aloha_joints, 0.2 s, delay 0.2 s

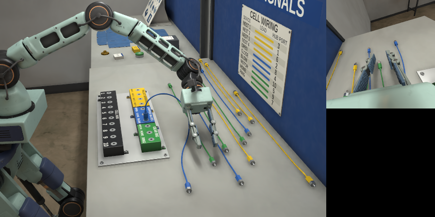R joints -16 62 -20 70 -50 60 -61, 677 -195 80, 10 -86 -50, -99 -12 1, 40. Torso joints 355. Base. Camera 525 -1164 687, 2 89 -45, 100 -4 -3
[-0.274, 1.083, -0.357, 1.220, -0.881, 1.054, -1.065, 0.29, 0.355, 0.000, 0.000, 0.000]

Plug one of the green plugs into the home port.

[-0.272, 1.100, -0.358, 1.210, -0.885, 1.046, -1.065, 0.29, 0.355, 0.000, 0.000, 0.000]
